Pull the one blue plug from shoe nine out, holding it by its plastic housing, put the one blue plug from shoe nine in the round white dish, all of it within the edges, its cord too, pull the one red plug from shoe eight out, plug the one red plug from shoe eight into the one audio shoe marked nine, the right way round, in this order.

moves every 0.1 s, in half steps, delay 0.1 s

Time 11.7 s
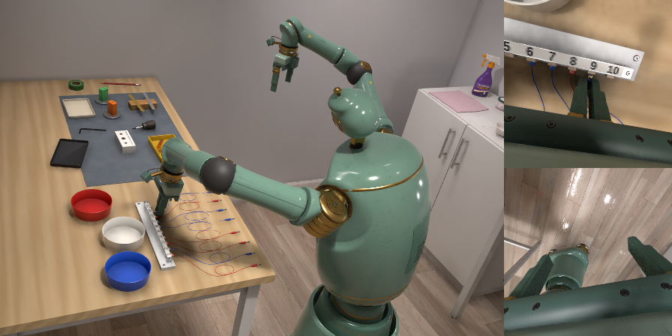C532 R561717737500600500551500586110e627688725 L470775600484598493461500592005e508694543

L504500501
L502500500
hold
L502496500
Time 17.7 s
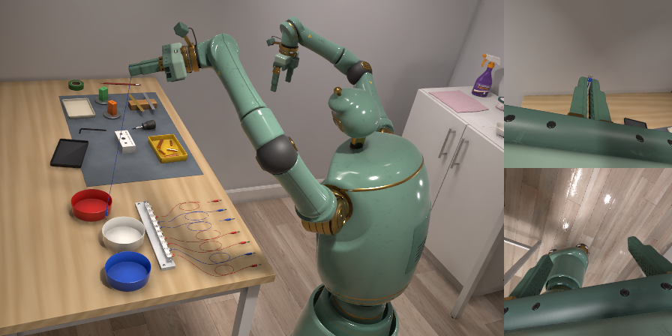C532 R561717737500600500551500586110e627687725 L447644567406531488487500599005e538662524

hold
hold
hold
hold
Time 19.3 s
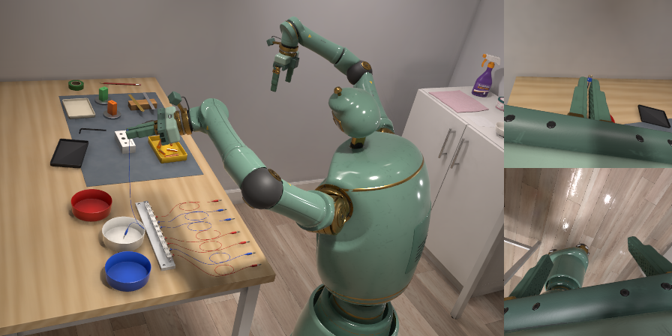C532 R561717737500600500551500586110e627687725 L447688567406531487487500599005e532678509

hold
hold
hold
hold
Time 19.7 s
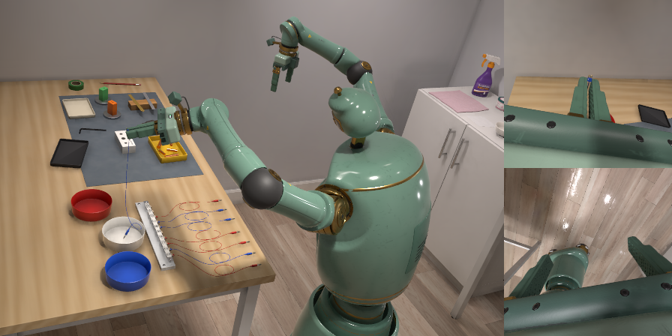C532 R561717737500600500551500586110e627687725 L447688567406531487487500599005e532678509

hold
hold
hold
hold
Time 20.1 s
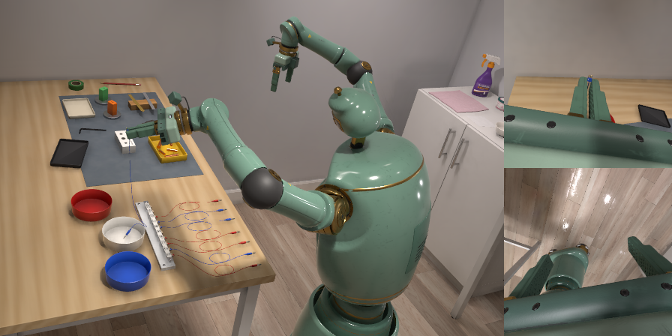C532 R561717737500600500551500586110e627687725 L447688567406531487487500599005e532678509

hold
L502504498500498498500
L502508498
L500510498501498496500
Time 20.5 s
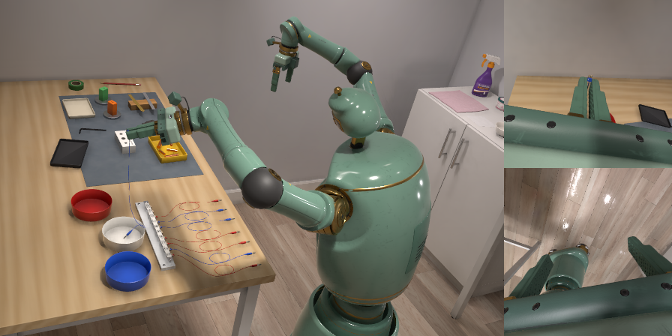C532 R561717737500600500551500586110e627687725 L447689567406532487486500599005e532677510

L500510498501500494500
L502510498501500494500
L502510498501498496500
L500510500501498496500
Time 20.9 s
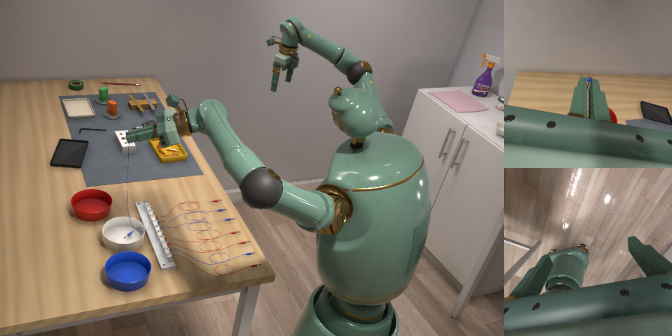C532 R561716737500600500551500586110e627687725 L447691567408536486485500599005e531678510

L500510500501500494500
L502510498501500494500
L502510498501498496500
L502514500501498494500
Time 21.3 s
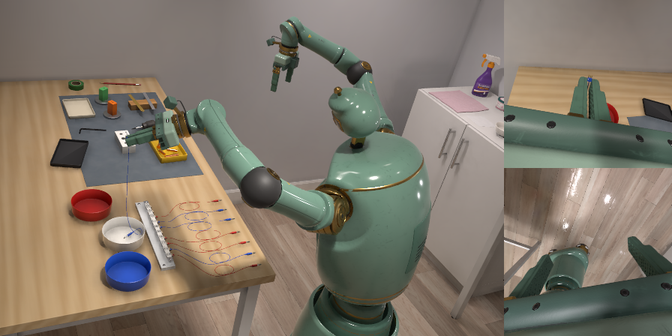C532 R561716737500600500551500586110e627687725 L447694567409539486484500599005e531678510

L500518500501498492500
L500524498502498490500
L502532498502498486500
L502546498503496478500e487510508
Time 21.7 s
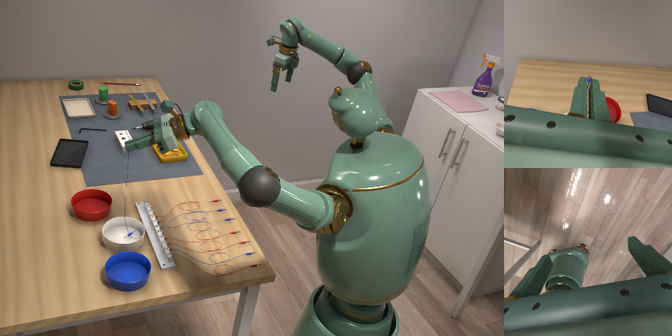C532 R561716737500600500551500586110e627687725 L447700567413547485483500598005e530678511

L502560500504494472500e482514511
L500580500508492465500e477516515
L502594500509490459500e475518518
L502602498511490457500
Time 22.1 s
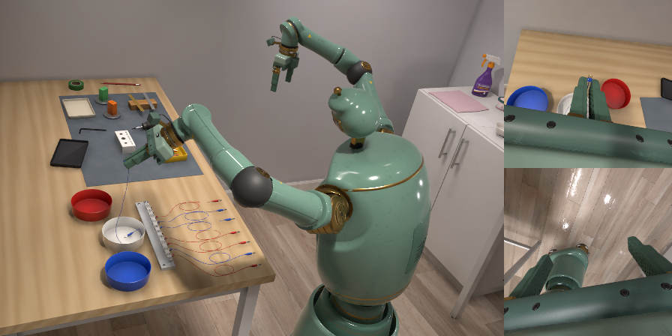C532 R561716737500600500551500586110e627687725 L447717567429568483476500597005e525681515

L502604498511490457500
L502602498513490456500
L502600498515490456500e469538519
L502600500515492458500e466544521
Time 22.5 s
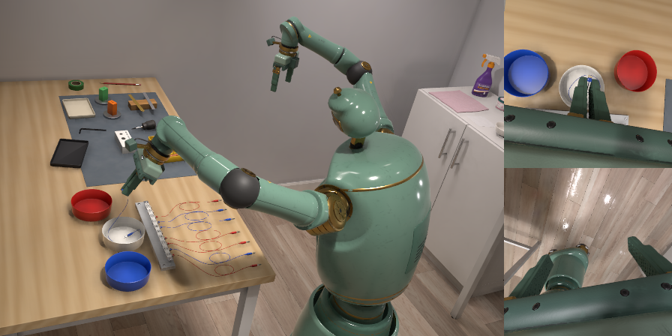C532 R561716737500600500551500586110e627688725 L447737567453587485470500595005e520686518

L502600500515492460500e468544523
L502590498514492464500e472542524
L502576498513492470500e476540521
L502556500510494475500
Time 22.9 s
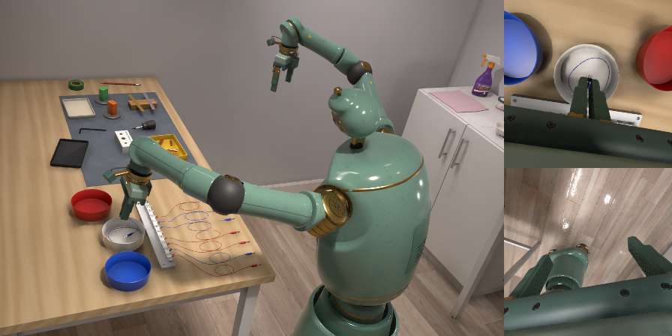C532 R561717737500600500551500586110e627688725 L447759567482598493464500593005e513695523

R502498498 L502536500506496485500
L502518498503498492500
hold
hold
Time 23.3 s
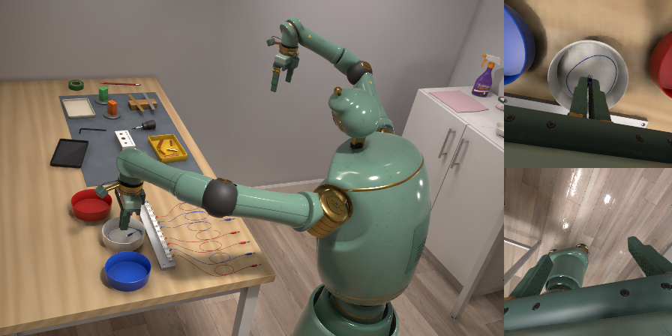C532 R561717737500600500551500586110e627688725 L447766567492600497461500592005e510700527

hold
hold
hold
L500498498
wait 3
L502518500
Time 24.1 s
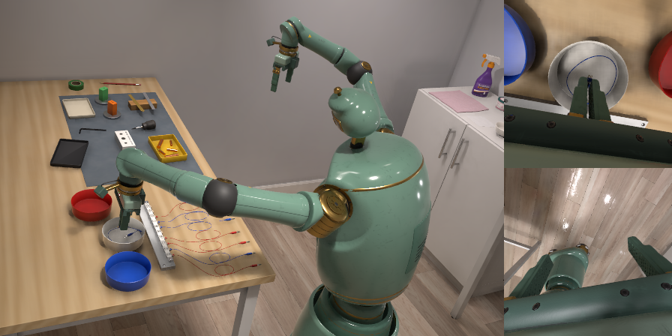C532 R561717737500600500551500586110e627688725 L447766567492600496461500592005e510700527

L502536500
L500538500
L500528500500500500510
L502514500
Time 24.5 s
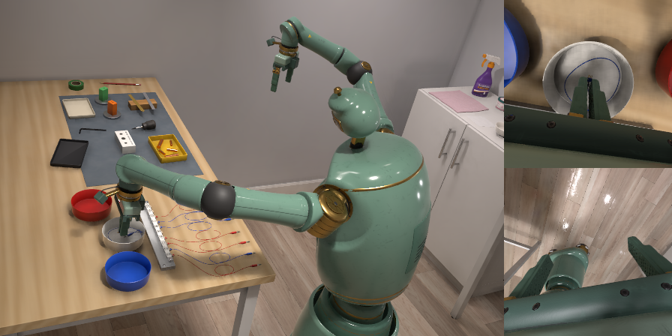C532 R560717737500600500551500586110e627688725 L447772567492600496461500592005e509703527

hold
hold
hold
hold
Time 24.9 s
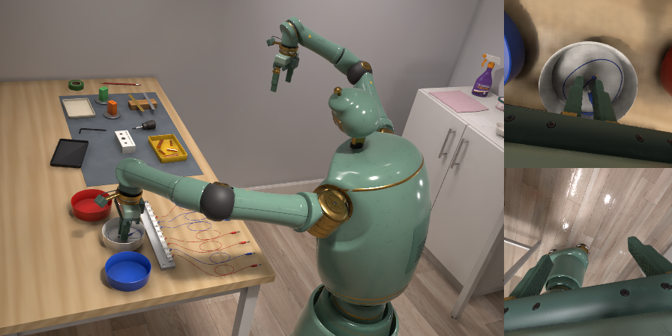C532 R561717737500600500551500586110e627688725 L447774567492600496461501592015e509703527

L500476500
L502454500
L506438503500500502500
L512436512499500504500e509474495
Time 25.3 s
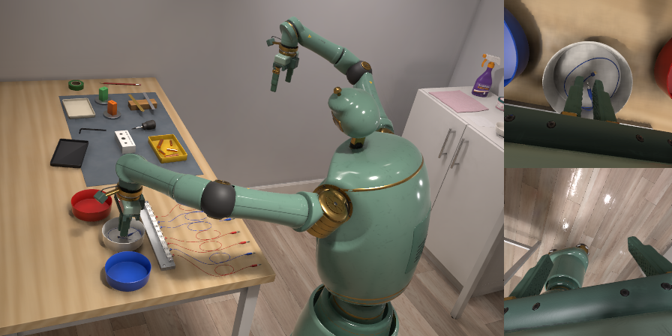C532 R561717737500600500551500586110e627688725 L447767567492600496461500592015e511699527

L535456536e507480497
L555484560497500504500e506484501
L566498571e502484511
L567502572499500504500e500488512
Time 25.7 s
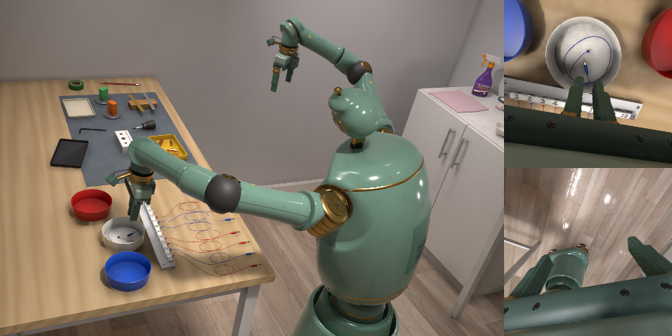C532 R561717737500600500551500586110e627688725 L456760576489599495461500592015e512695527

L567504572499500504500e496488524
L564514567497500504500e493494529
L543538549
L520558528500500502500
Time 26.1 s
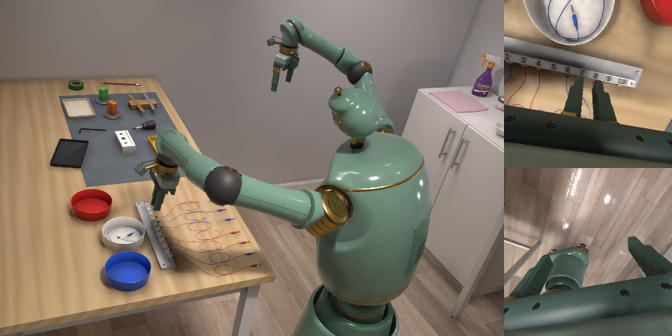C532 R561717737500600500551500586110e627688725 L470762592486599493461501592015e510694533

L505554509
L498538500502500502500
L496524497
L498516498
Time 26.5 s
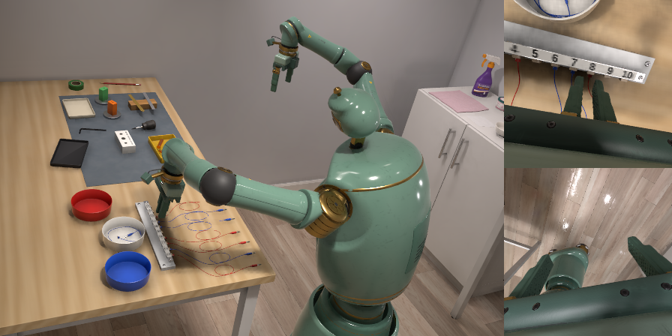C532 R561717737500600500551500586110e627688725 L471772594485599493461500592015e509697534

hold
hold
L500498500
hold
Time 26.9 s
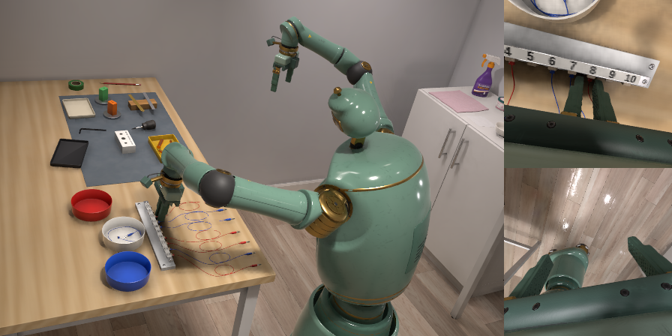C532 R561717737500600500551500586110e627688725 L470775594484599494461500592015e509698534

hold
hold
hold
hold
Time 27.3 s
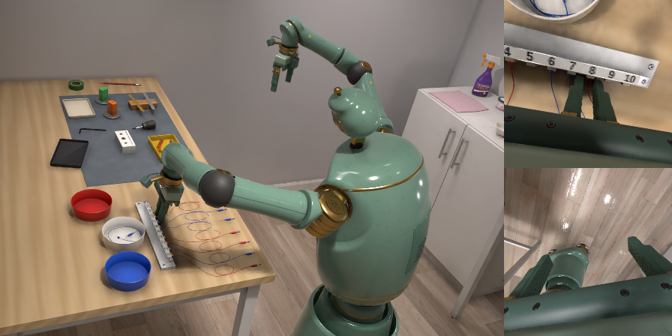C532 R561717737500600500551500586110e627688725 L470775594484599494461500592015e509698534

hold
hold
hold
L500500498
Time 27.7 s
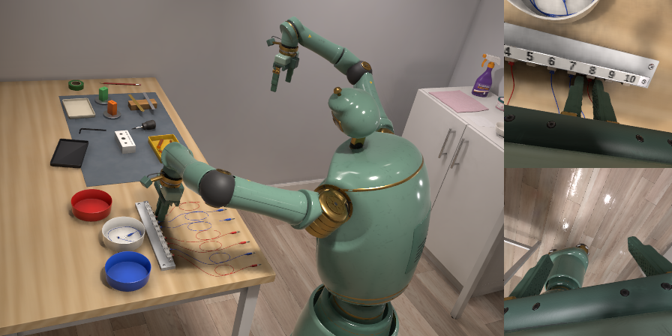C532 R561717737500600500551500586110e627688725 L470775594484599494461500592015e509698534

L500500498500500500485
hold
L502500500
hold
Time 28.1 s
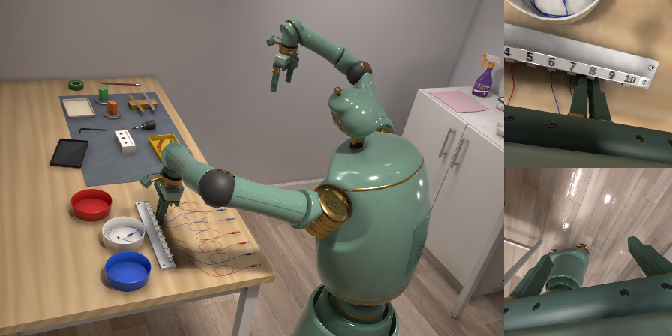C532 R561717737500600500551500586110e627688725 L470775594484599494461500592005e509699534

hold
hold
L506500501
L510500502
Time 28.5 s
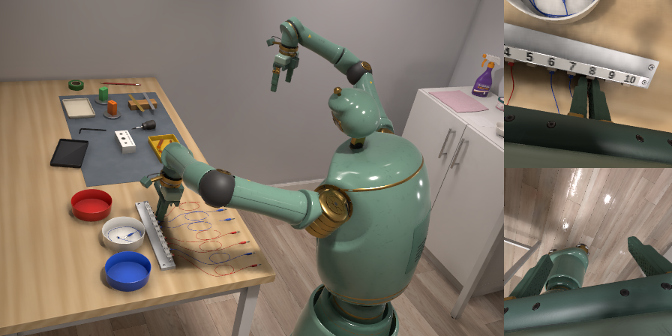C532 R561717737500600500551500586110e627688725 L470775594484599494461500592005e509699534

L512500504
L513500506
L506500511
L499498516
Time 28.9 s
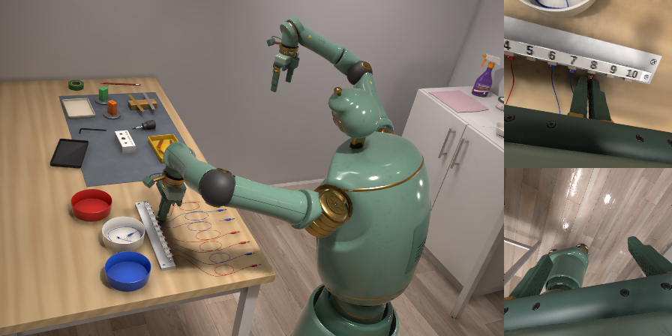C532 R561717737500600500551500586110e627688725 L472775595484599493461500592005e508698535

L493498519
L491498521e492510523
L489498517
L490498511
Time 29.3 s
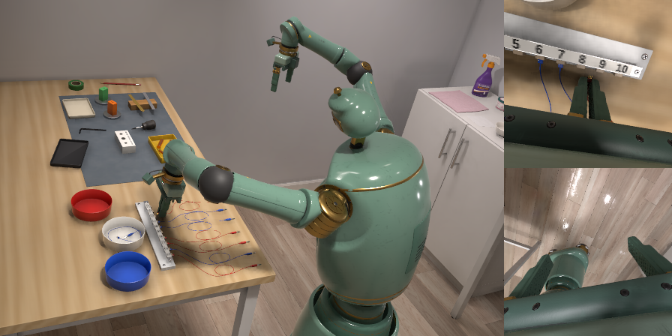C532 R561717737500600500551500586110e627688725 L471775599485599493461500592005e507699539

L497498506
hold
hold
hold
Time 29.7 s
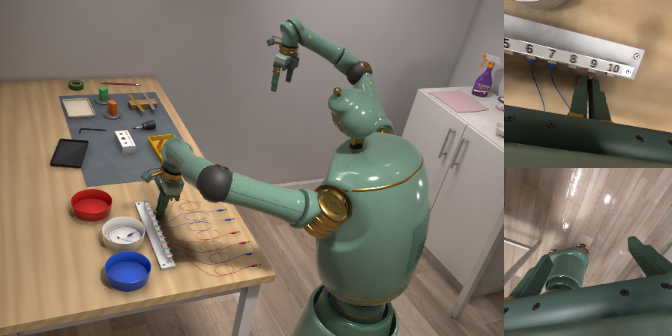C532 R561717737500600500551500586110e627688725 L470775600484599494461500592005e507699540

L498498498
hold
L497498495
L495498495
L491498494
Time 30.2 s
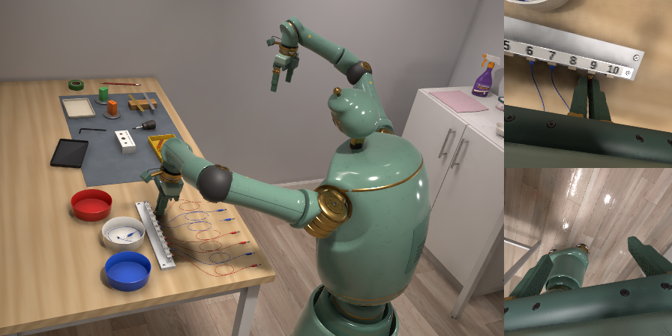C532 R561717737500600500551500586110e627688725 L469775600485599494461500592005e507699540

L491498494
L489498494
L487498494
hold
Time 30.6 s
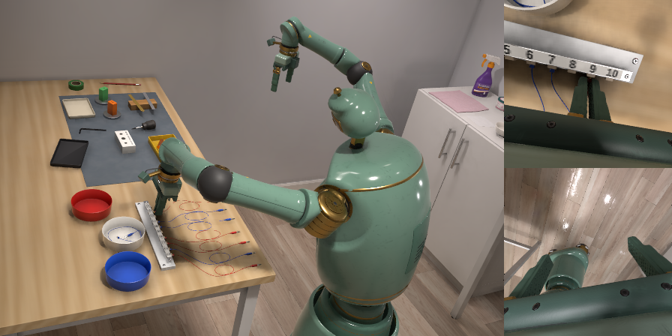C532 R561717737500600500551500586110e627688725 L468775599485599494461500592005e507700540

hold
L494498497
L496498497497500504510
hold
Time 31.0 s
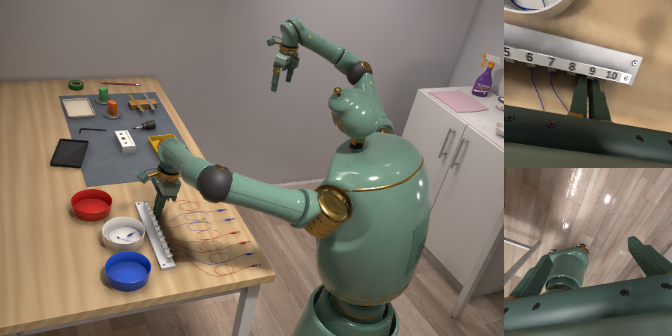C532 R561717737500600500551500586110e627688725 L467775599485599493461500592014e507699540

L498498498500500502500
hold
hold
L506486503
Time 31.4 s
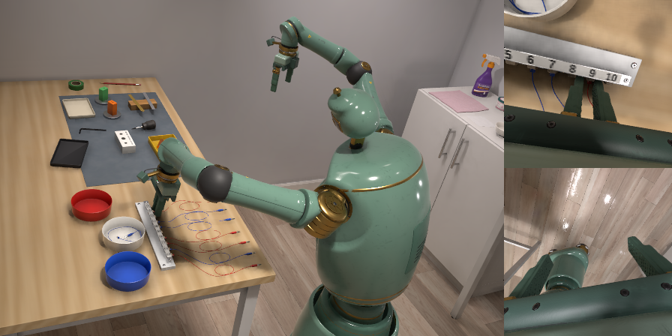C532 R560717737500600500551500586110e627688725 L467775599484598493461500592015e507699540

L512468504500500500510
L521438507
L529412511500500500540
L534402514500500500540e519454497
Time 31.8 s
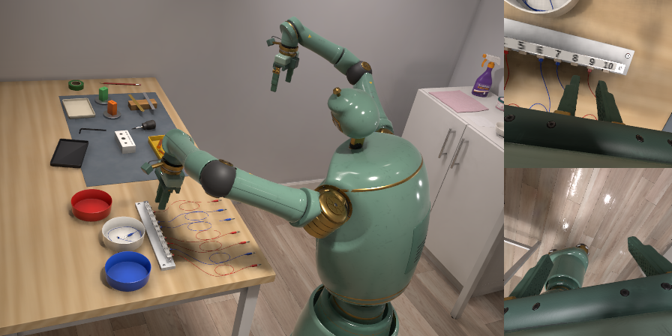C532 R561717737500600500551500586110e627688725 L470765600484598493461500592039e509695540

L533408511500500500516e518458499
L519444505e512474500
hold
L500500500
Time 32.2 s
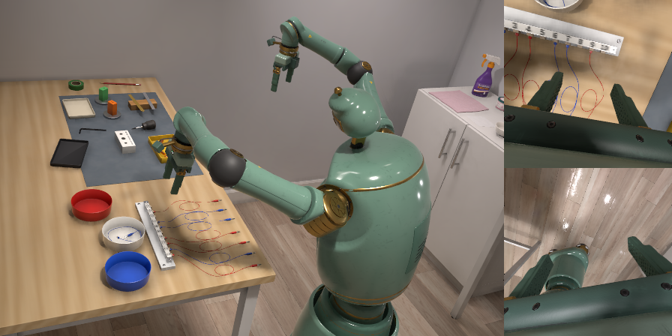C532 R561717737500600500551500586110e627688725 L475750602484598493461500592070e512687539

hold
hold
hold
hold
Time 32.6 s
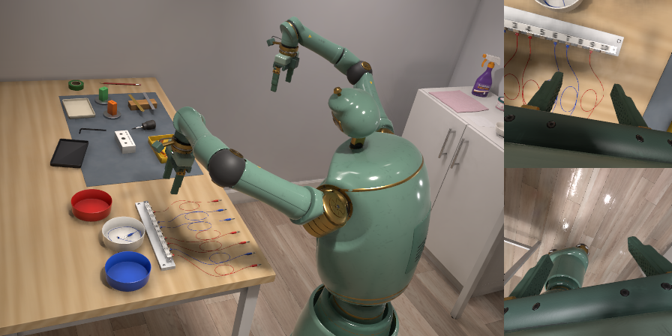C532 R561717737500600500551500586110e627688725 L475750602484598493461500592070e512686539

hold
hold
hold
hold
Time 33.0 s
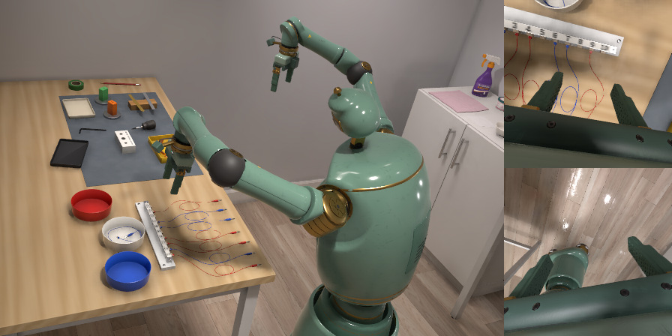C532 R561717737500600500551500586110e627688725 L475750602484598493461500592070e512687539

hold
hold
hold
hold
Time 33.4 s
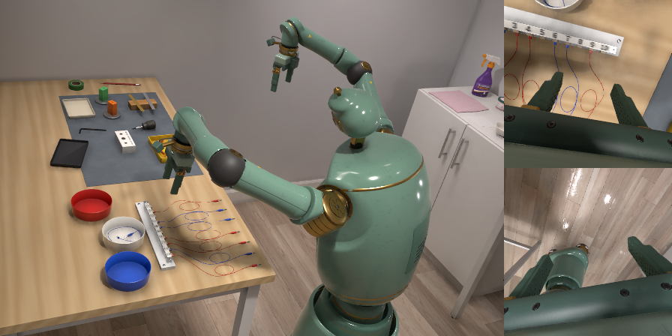C532 R561717737500600500551500586110e627688725 L475750602484598493461500592070e512687539

done
